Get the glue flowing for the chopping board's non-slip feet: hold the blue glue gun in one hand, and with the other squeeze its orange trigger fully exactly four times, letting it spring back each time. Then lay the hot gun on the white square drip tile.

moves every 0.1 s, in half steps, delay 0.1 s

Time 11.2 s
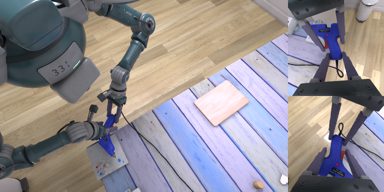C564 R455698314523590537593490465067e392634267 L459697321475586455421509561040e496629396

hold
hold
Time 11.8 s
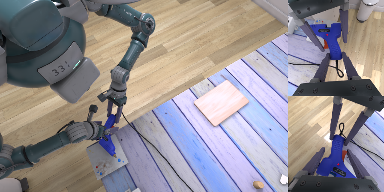C564 R455698314523590537593491465075e392634267 L459697321476586455421509561040e496629396

hold
R498500499499500502460
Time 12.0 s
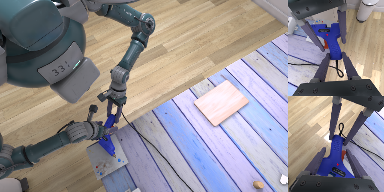C564 R455698314523590537593490465064e392634267 L458697321475586455421509561040e496629396

R496502501499500502460
R496502501499500502490
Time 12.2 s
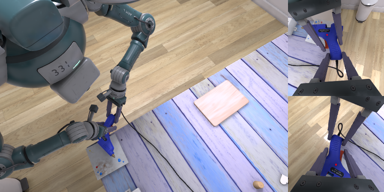C564 R456698314523590537593490465049e392634267 L458697321474586456422509562040e496629396

R496502499500500500490
R499500497500500500490
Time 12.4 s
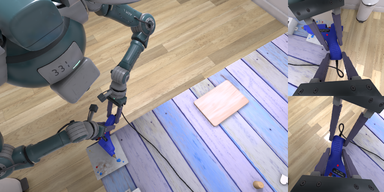C564 R455698314523590537593491465039e392634268 L459697321475586455421509561040e496629396

R499500497499500502536
hold
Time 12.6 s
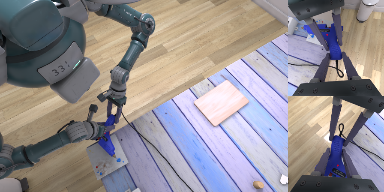C564 R455698314523590537593490465039e392634267 L459697321475586455421509561040e496629396

hold
hold
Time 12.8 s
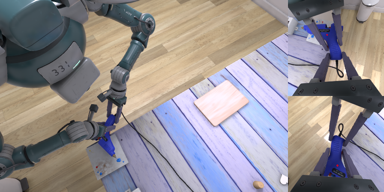C564 R456698314523590537593491465051e393634267 L458697321475586455421509561040e496629396

hold
hold
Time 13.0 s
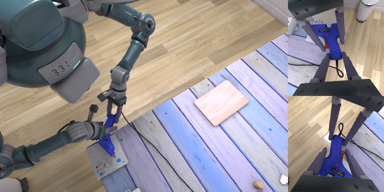C564 R455698314523590537593491465065e393634267 L459697321475586455421509561040e496629396

hold
hold
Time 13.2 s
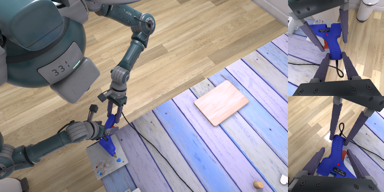C564 R455698314523590537593491465075e393634267 L459697321476586455421509560040e496629396

R500500500500500500460
R500500500500500500460
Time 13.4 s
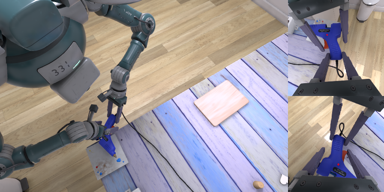C564 R455698314523590537593491465075e393634267 L459697321476586455421509560040e496629396

R500500500500500500460
hold
